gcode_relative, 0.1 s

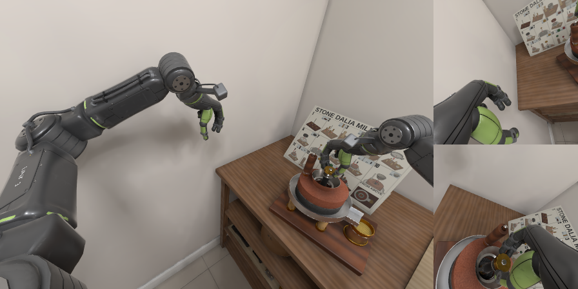R 634 -85 230, -2 -1 -100, 81 59 -2, 27, tips 15 24 125, 24 65 126, 7 67 125, -10 41 61, -21 40 55. L 516 280 327, -1 0 -100, -100 10 1, 40, tips 15 -19 125, 24 -74 125, 6 -74 125, -10 -40 66, -22 -39 59. Base. Head 28 36. Camera 102 42 621, 72 38 -58, 47 -89 0

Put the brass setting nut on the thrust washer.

T1 G91 G1 X-0.2 Y0.0 Z-0.9 A0.0 B0.0 C0.0 S12.3
